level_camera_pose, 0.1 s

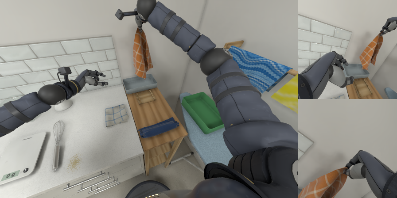R -49 140 683, -2 82 57, -22 -56 80, 0, tips 14 40 125, 17 51 126, 6 45 63, -10 43 56, -22 41 51. L -232 316 451, 73 51 47, 41 22 -88, 25, tips 15 -19 124, 15 -75 125, 6 -43 74, -10 -40 66, -21 -39 60. Base. Head -20 46. Camera 1493, 0 72 70, 100 0 0
R488535421498582557478444580000t500500500i500500500m500500500r500500500l500500500 L442579363573551547541522412025t500500500i500500500m500500500r500500500l500500500 B500500500 E500500

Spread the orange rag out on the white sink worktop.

R485533414504584554481447583000t504526489i505475488 L441579362574547548544521413026i501499500m500500499l500500499
